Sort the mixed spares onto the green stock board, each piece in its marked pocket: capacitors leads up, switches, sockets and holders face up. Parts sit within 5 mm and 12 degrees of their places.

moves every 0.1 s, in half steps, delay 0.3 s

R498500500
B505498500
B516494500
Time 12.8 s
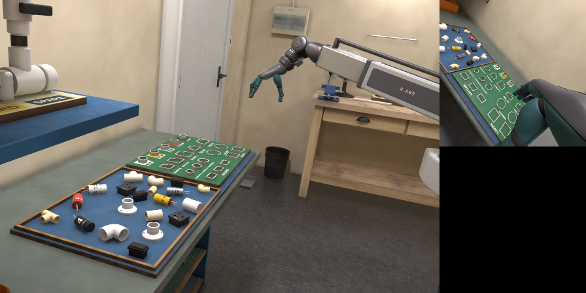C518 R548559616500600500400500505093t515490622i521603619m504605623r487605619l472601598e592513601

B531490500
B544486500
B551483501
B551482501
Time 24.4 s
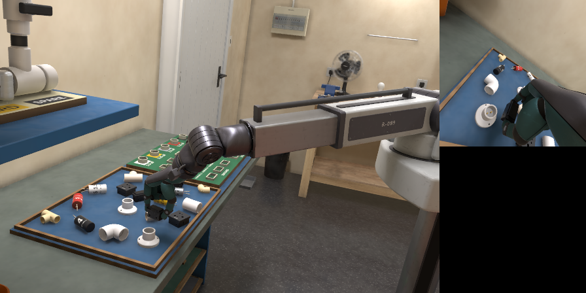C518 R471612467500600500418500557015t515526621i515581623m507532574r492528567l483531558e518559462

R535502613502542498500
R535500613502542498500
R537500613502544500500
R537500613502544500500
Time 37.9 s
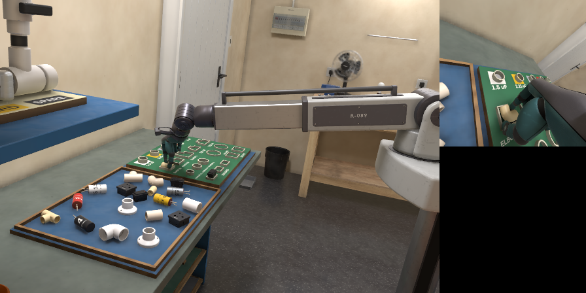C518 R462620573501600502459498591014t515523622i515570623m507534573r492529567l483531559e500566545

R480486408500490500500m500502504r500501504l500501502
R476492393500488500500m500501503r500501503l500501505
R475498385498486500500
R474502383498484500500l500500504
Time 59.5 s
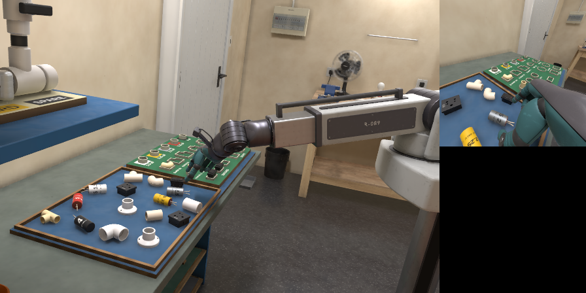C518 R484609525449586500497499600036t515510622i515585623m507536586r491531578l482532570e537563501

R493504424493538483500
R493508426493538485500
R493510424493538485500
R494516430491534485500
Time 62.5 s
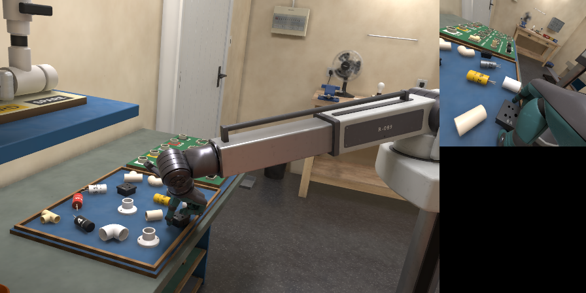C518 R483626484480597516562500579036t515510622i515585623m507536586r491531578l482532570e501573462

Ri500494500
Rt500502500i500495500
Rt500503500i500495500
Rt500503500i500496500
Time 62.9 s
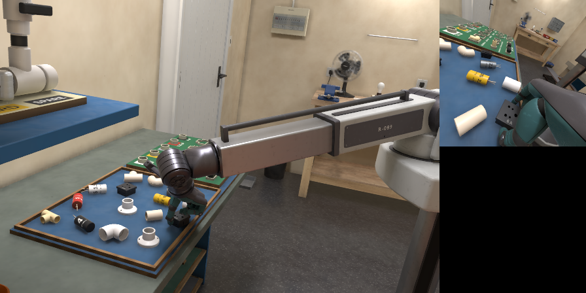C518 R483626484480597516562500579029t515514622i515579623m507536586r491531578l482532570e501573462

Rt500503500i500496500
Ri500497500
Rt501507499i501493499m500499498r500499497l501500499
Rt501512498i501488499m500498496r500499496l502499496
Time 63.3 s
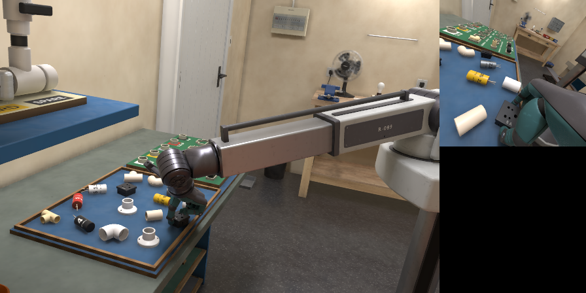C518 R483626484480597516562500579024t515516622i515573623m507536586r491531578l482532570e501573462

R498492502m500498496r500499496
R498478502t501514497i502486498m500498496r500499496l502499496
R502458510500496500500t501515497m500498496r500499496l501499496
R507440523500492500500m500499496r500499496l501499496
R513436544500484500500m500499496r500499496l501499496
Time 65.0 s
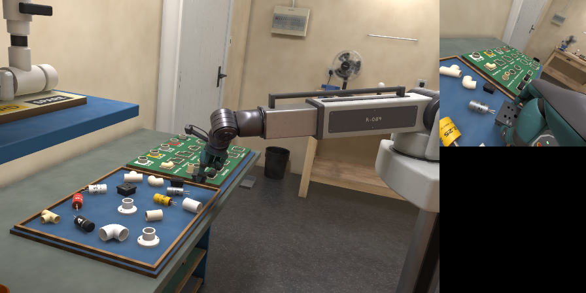C518 R494608525475597502511501599020t515517622i515572623m507532570r492528565l483531557e532557500

R532500618500456502500
R531500616500456502500
R531502612500458502500
R529502606500462502500
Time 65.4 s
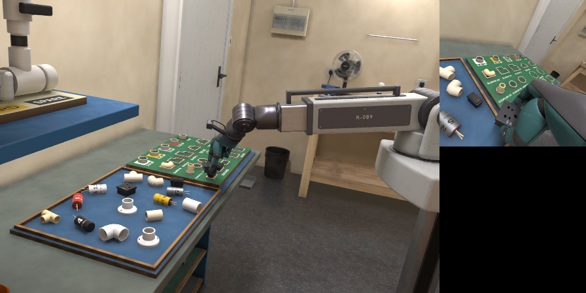C518 R500608545475597496484501599020t515517622i515572623m507533570r492528564l483531556e547556524

R526500599500464502500
R524500591502466502500
R522500587502468500500
R521500586500470500500
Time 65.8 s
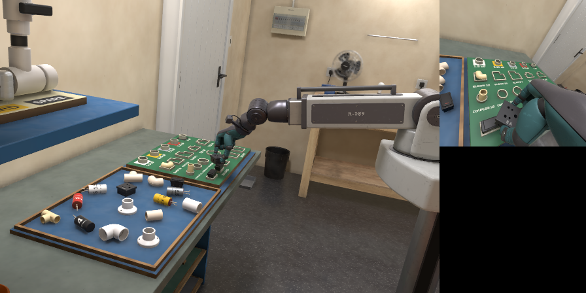C518 R508608571478597487452501587020t515517622i515572623m507533570r492528564l483531556e559556548

R521500586500468500500
R524502589502466500500
R525502595502464500500
R528504598500462500500
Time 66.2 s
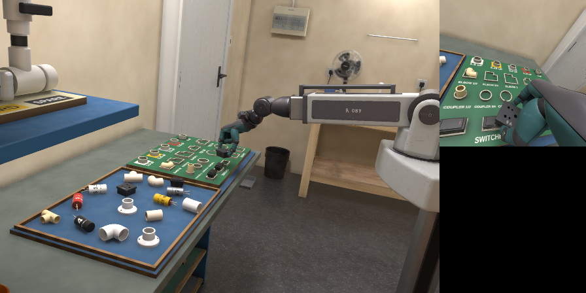C518 R513608589481597482432501574020t515517622i515572623m507533570r492528564l483531556e565556568

R529510602500462500500
R526518597500464500500
R520526582500468500500
R514532558502476500500
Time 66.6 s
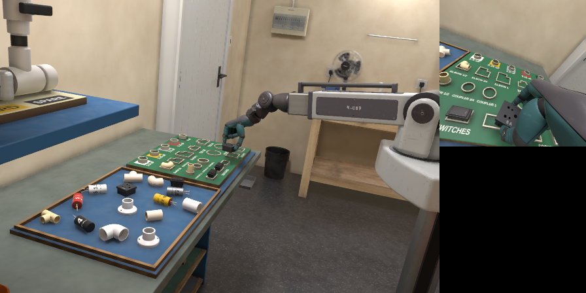C518 R518608608486597478416501554020t515517622i515572623m507533570r492528564l483531556e569557591

R509536533502486500500
R503530514
hold
R498504500
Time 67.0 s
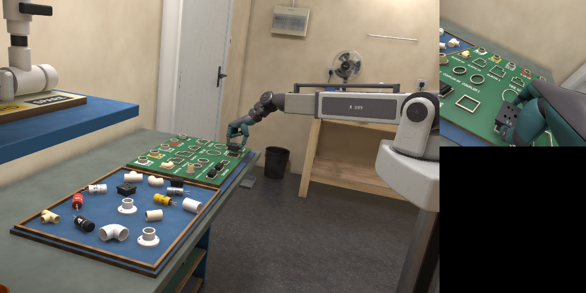C518 R523613625491596475406500533020t515517622i515572623m507533570r492528564l483531556e571561613

hold
hold
hold
hold
R497500496
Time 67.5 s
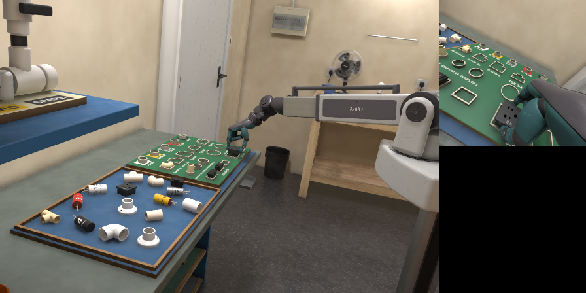C518 R524617627492597475405500531020t515517622i515572623m507533570r492528564l483531556e571565616

hold
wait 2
R498502500498498500500
R496504501499498504500
R494508501499498506500
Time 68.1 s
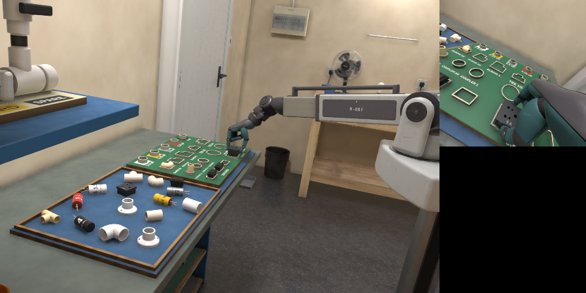C518 R524617627492597475405500531020t515517622i515572623m507533570r492528564l483531556e571565615

R496510501
R496512501500500502500
R498512500
R498510498
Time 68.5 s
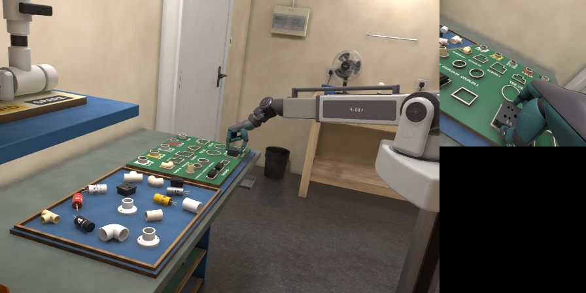C518 R523618627489596474405498530020t515517622i515572623m507533570r492528564l483531556e571566616

hold
hold
R500500500t500513498i502486498
Rt500506499i501493499r500500499
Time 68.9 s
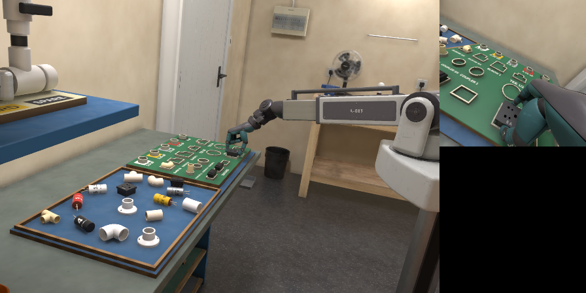C518 R523620627489596475405497530020t515517622i515572623m507533570r492528564l483531556e571568616

R498500500500498500500t501500500i499500500r500500501l499500500
Rt501500500i500501500r499500500l500500499
Rt500499500i500501500r500500499l501500500
Rr500500499l501500500
Rt500499500i500501500
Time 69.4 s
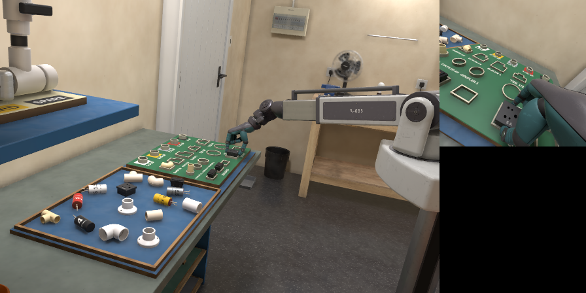C518 R523621627489596475405497530021t514516622i515572623m507533570r492528564l483531556e571569616

Rt500495500i500505500m500500502r500500501l500500502
R500498498t500492500i500510500m500501508r500500505l500499505
R498486498i500509500m500501506r499502509l499500506
R495470495500504500500t500497500m499502510l499501510
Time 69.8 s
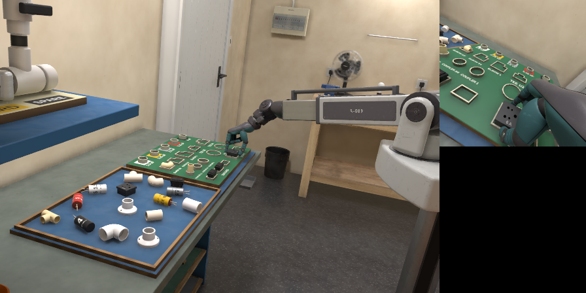C518 R523620627489596475404497529024t515515622i515574623m507533570r492528564l483531556e571569617

R481458475500516500500t500501500m499502506r499502507
R464456452500526498500t500502500m500501503r500501505l500501507
R445466429500536498500t500503500m500501503r500501503
R435478419500544500500m500501503
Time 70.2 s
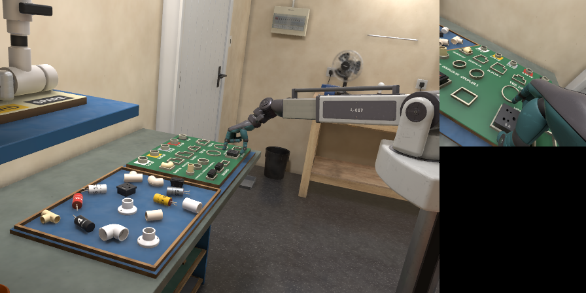C518 R523617627489596475405497530036t515507622i515584623m507534578r492530572l482531563e571566616

R435488419500544500500l500501502
R440494422500542500500m500501503
R445498429500538500500
R445500431500538500500m500501502
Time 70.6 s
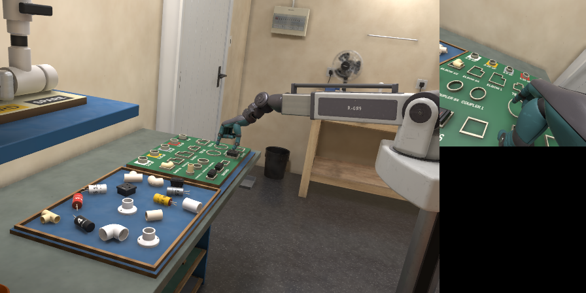C518 R513610614484596478415498553035t515510622i515585623m506535583r491531578l482532569e564559597

R446500433500536500500
R445500431500538500500m500500501
R443500430500540498500
R440502424500542498500
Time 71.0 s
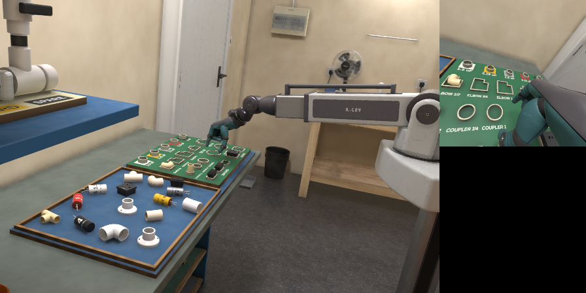C518 R501610599479596483433498574034t515511622i515585623m506536586r491532578l482532570e554559577

R432502416500546498500
R427500409498550500500
R427500409498550500500
R429500412500548500500
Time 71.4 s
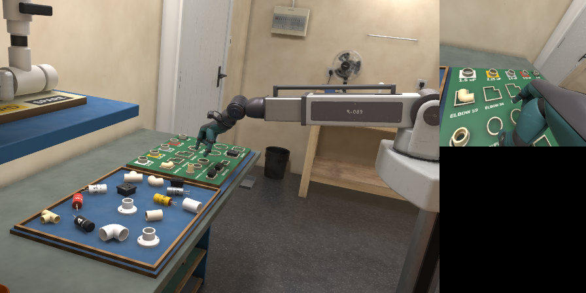C518 R489609584476597490457499590034t515511622i515585623m506536587r491532578l482532570e540558558

R434502417500546498500
R438504423498542498500
R441508430498540498500
R446510435498536500500
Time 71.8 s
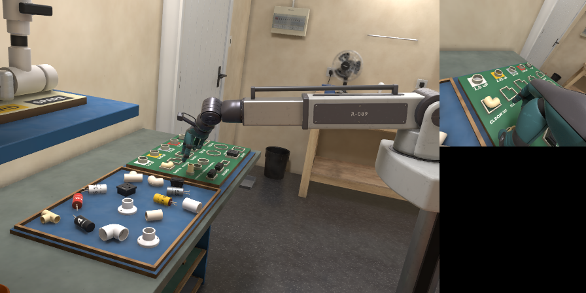C518 R475609566474596499491499600034t515511622i515585623m506536587r491532578l482532570e518559536

R451516440498532500500
R460522451498526498500
R471528467498518498500
R484530481500512500500
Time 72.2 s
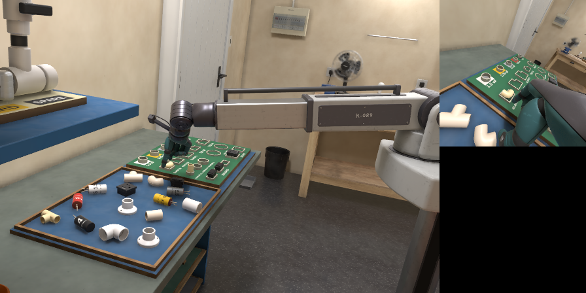C518 R464610552475597505517499598034t515511622i515585623m506536587r491532578l482532570e498560520

R493520493
R498508498
hold
hold
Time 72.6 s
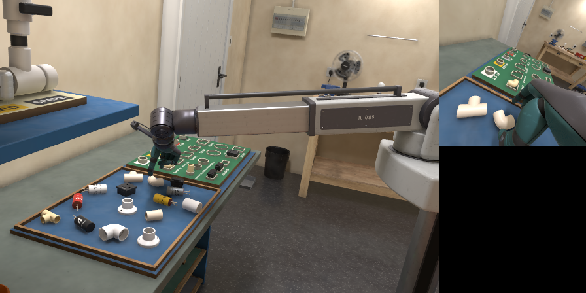C518 R456616543476597509535500594034t515511622i515585623m506536587r491532578l482532570e487565512

hold
hold
R500500502
R501500504
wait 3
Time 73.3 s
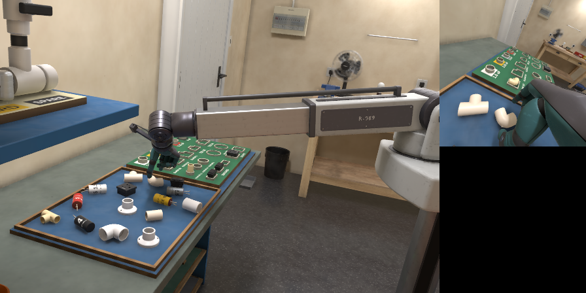C518 R456617542476597509535500594034t515511622i515585623m506536587r491532578l482532570e486566512

R500508500498500498500t500503500i500497500
R500520502t500504500i500495500
R500530502i500495500
R498534502
R498528500t500502500i500499500
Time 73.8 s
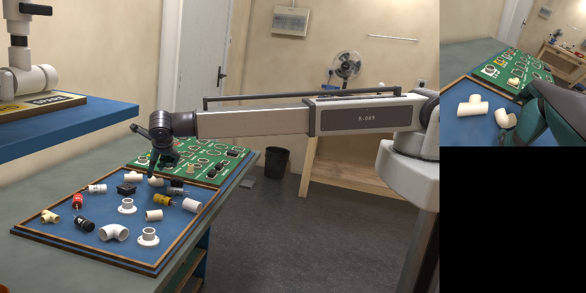C518 R456618543476597509535500594034t515511622i515584623m506536587r491532578l482532570e486566512

R500520502t501500500i500496500
R500512502t501505499i501491500m500499497r500499497l501499498
R500504502t500499500i500501500m500501500r500499500l500500501
Rt499500500m500501501r500500501
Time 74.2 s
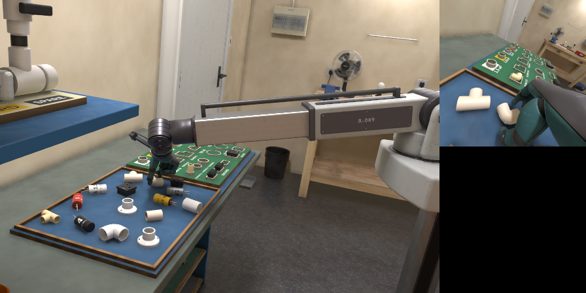C518 R456624543477597509535500594028t515515622i515579623m506536587r491532578l482532570e486571513

Rr500500501
Ri500497500
Rt500504500i499495500
Rt500505500
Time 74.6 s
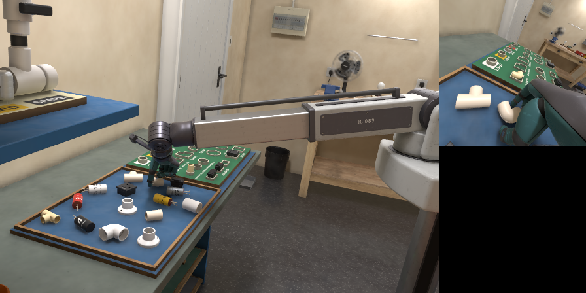C518 R456626543477597509535500594026t515516622i515577623m507536586r491531578l482532570e486573513

Ri500495500
Rt500503500i500494500
Rt500503500i500494500
Rt500504500i500494500
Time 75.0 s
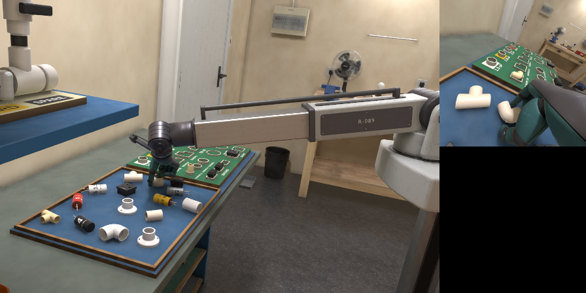C518 R456625543477597509535500594021t515519622i515574623m507537587r491531578l481532571e486573513

Rt500504500i501494499
Rt500505500i501494499
Rt500501500i500499500
Rt501506498i501496499m500499499r500500498l501500499
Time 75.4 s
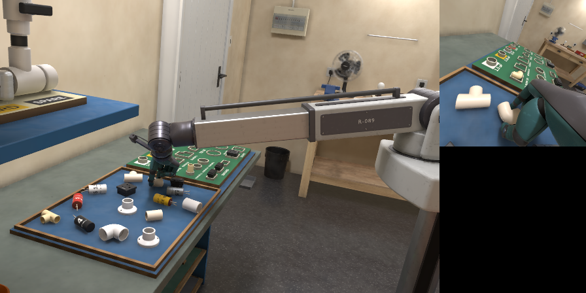C518 R456625543477597509535500594014t515523622i515568623m507537587r491531578l481532571e486573513

Rt501511497i501491499m500498496r500499496l502499496
R500498500t501512497i502488498
R500486502m500498496r500499496l502499496
R501470506500498500500t501513497i502486497m500498496r500499496l502499496
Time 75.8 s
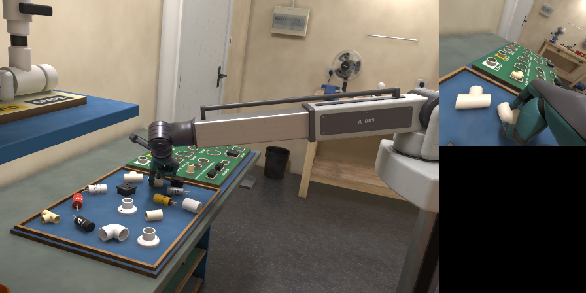C518 R456625543477597509535500594012t515524622i515566623m507537587r491531578l482532570e486573513

R504452520500490500500i501488497m500498496r500499496l501499496
R509440537500482500500t501514496m500499496r500499496l501499496
R518440568500468500500i501489498m500499496r500499496l501500497
R523454593500456500500m500499496r500499496l501500497
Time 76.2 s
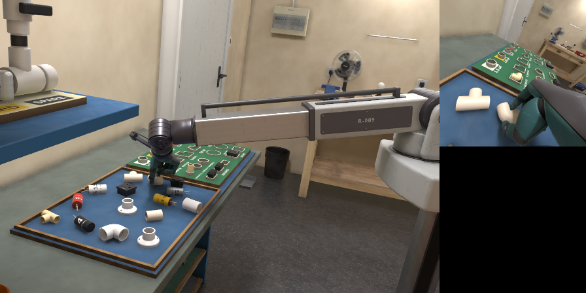C518 R456622543476597508535500594008t515525622i516563622m507534582r492530574l483531565e486570513

R528472611500450502500i502488497m500499496r500499496
R529488616500446502500m500499496r500499496l500500498
R530498618500444502500
R529506615500446502500m500500497r500500497l500501499
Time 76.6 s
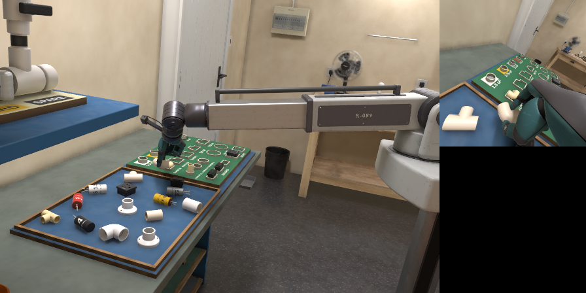C518 R460611555476597503514500599007t515526622i516563622m507532577r492529570l484530560e496560525

R525516603500452502500
R522524587500460502500
R514530558500472502500m500501498r500501497
R506532531500486502500
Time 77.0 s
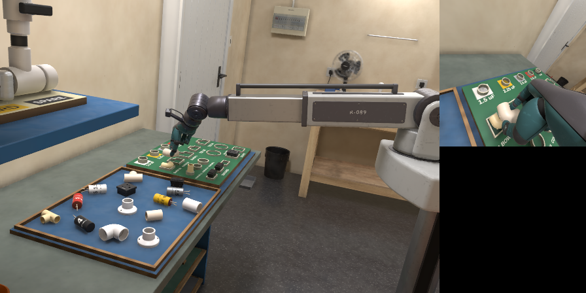C518 R465610576476597494480501598007t515526622i516564622m507532573r492528567l483530558e512559551

R502524512
R501510504500498500500
hold
hold
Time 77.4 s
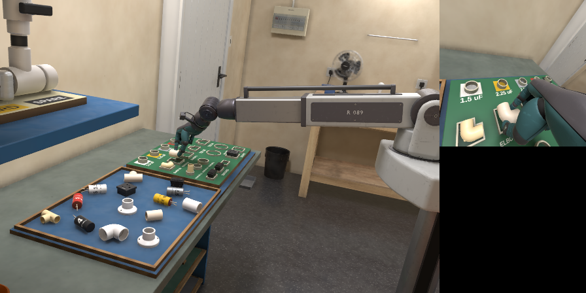C518 R469616591477597488455501589007t515526622i516564622m507533570r492529565l483531557e519564566

hold
R497502505502496500500
R493504507504492499500
R495508505
R498510502
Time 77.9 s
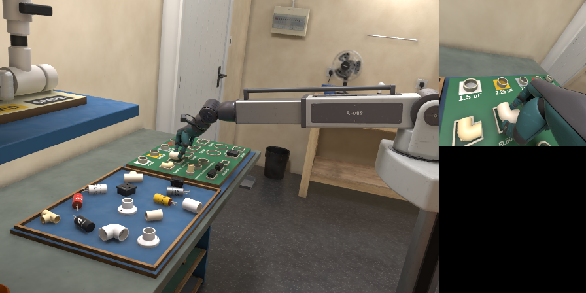C518 R469617592477597488454501589007t515526622i516564622m507533570r492529564l483531557e519565567

R500512500
R500512500
R500512500
R498508500
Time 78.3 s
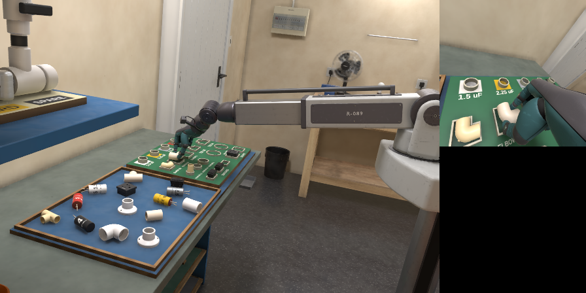C518 R468618593478597489451499587007t515526622i516564622m507533570r492529564l483531557e519566568

hold
hold
Rt502513496
R500500500500498500500t502510497i501491498
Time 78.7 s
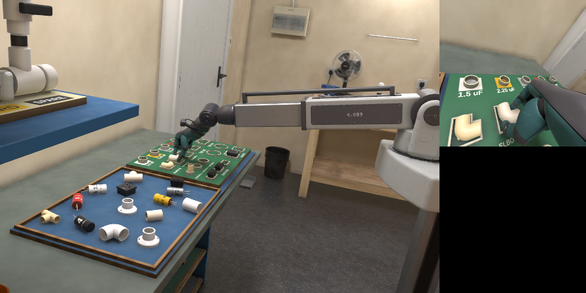C518 R468620593478597489451499587007t515526622i516564622m507533570r492529564l483531557e519568568

Rt500503499i500497499r500500499l501500500
R500500500500498500500t499500500i500501500r500500501l499500500
Rt499499500r499500500l500500501
Rt500499500r500500499l500500501
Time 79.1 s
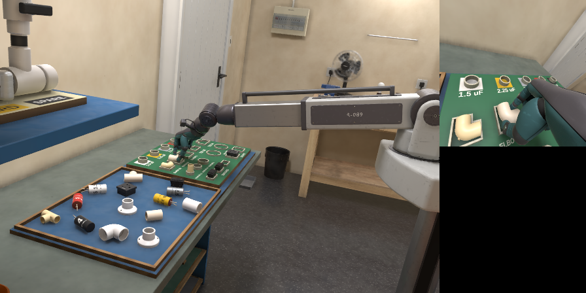C518 R468621593478597488450499587007t516526622i516564622m507533570r492529564l483531557e519568568

Rt500499500i500501500r500500499l501500500
Rt500497500i500503500
Rt500494500i500509500m500500504r500500503l500500504
R500498500t500491500i499511501m500501506r499501507l500500505
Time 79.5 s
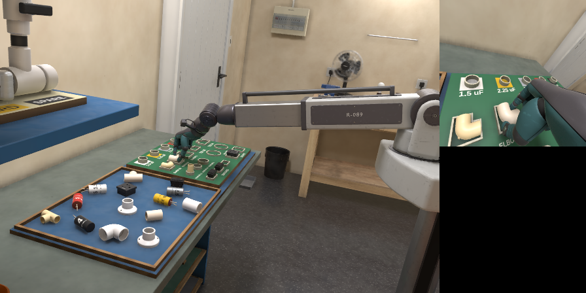C518 R468621593478597488450499587010t515524622i516566622m507533570r492529565l483531557e519568568

R500486500t500491500i499509500m500502511r499501505l499501510
R499472494500504500500t500495500m500501506r500500503l500501506
R502464469501514496500t500499500i500502500m500500507r500501503
R506464438504524491500m500501505r500501503l500501502
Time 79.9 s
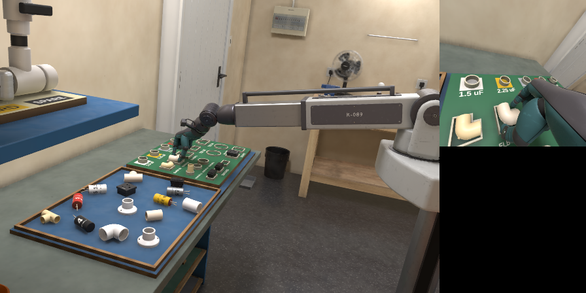C518 R468620593478597488450499587022t515518622i515576623m507533575r492529570l483531561e519568568

R510476406505532485500r500501503l500501502
R512490385505540483500m499501503r500501503l500501502
R512498375504544481500m499501503r499501503l500501502
R510502378504544479500m500501502l500500504
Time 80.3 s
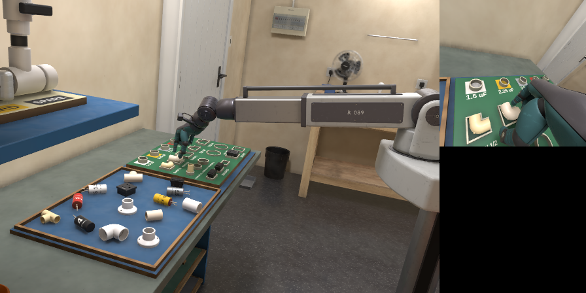C518 R469613584481598492461499592026t515515622i515579623m507534584r492530574l482532566e518562560

R510508388502540479500
R509512404498534482500r500500501
R506520429497526486500
R502522457498516492500
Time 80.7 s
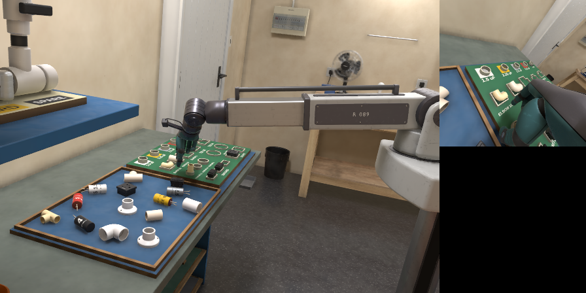C518 R473613560492600500490499600027t515515622i515579623m506536586r491531578l482532569e509560534

R500516480499508496500
hold
hold
hold
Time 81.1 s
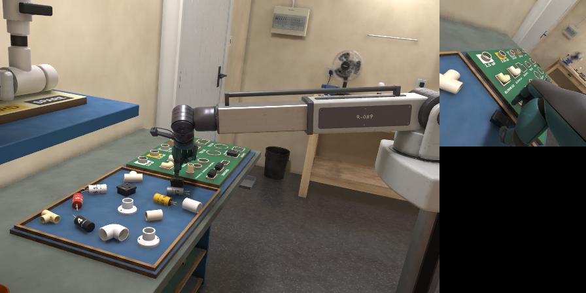C518 R474616547499600500506500600027t515515622i515579623m507536587r491531579l482532570e501562520

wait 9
Ri500505500
Rt500504500i500502500
Ri500497500
Rt500504500i500492500
Ri500492500
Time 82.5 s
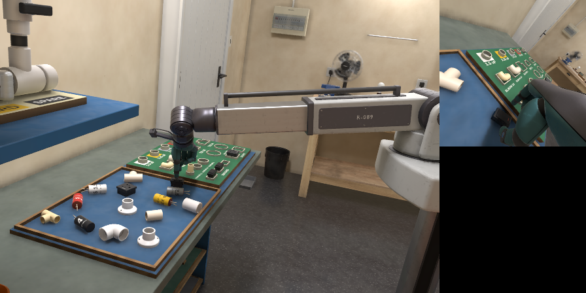C518 R474617547500600500507500600027t515515622i515580623m507536587r491531579l482532570e501563519

Ri500493500
Rt500496500i500496500
Rt500503499i500492499m500500499r500500498l501500500
Rt500499500i500499500m500501500r500500499l500500501
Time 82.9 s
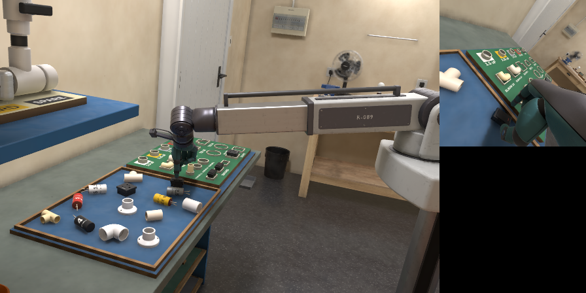C518 R474617547500600500507500600021t515520622i515575623m507536587r491531579l482532570e501563519

R500508502500498498500t500504500
R500520502t500504500
R498530502500496498500t500504500i500498500l501501500
R498536502t500503500i500501500
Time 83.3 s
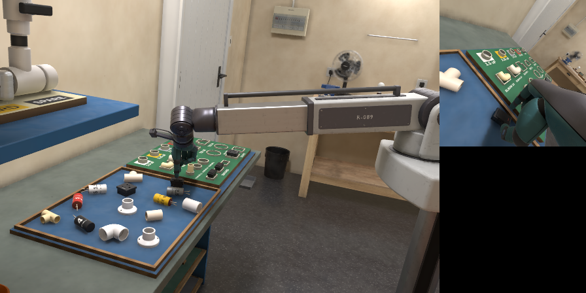C518 R474617547500600500507500600017t515520622i515567623m507536586r491531578l482532570e501563519

R498532502i500501500
R500524502l500500501
R500514502
hold
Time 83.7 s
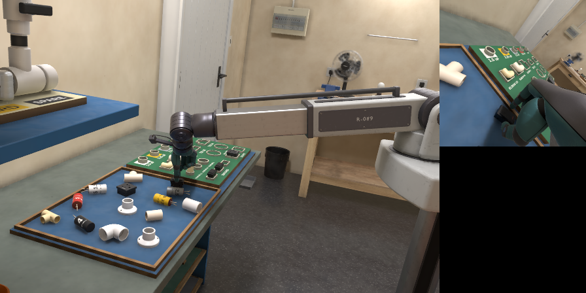C518 R474622547501600500505500600014t515524622i515569623m507537587r491532578l482532570e500567519

hold
Ri500498500
Rt500504500i500494499
Rt500505500i500494499
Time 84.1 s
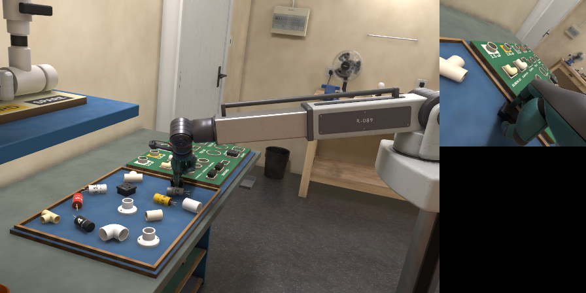C518 R474626547501600500505500600014t515524622i515571623m507537587r491532578l482532570e500570520

hold
Rt500504500i500500501
Rt500504500
Rt500504500
Rt500499500i501497500
